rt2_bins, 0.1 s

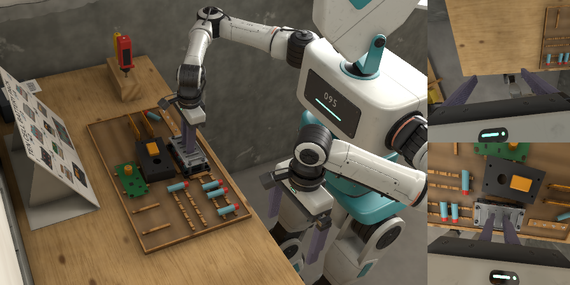R 404 -282 67, 1 0 -100, -8 -100 0, 24. L 441 251 261, 0 0 -100, 0 -100 0, 128. Base. Camera 975 753 1154, -40 -62 -67, -86 50 5

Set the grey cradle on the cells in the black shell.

0 128 128 126 128 128 128 219 128 128 128 128 128 128 0 128 128 128
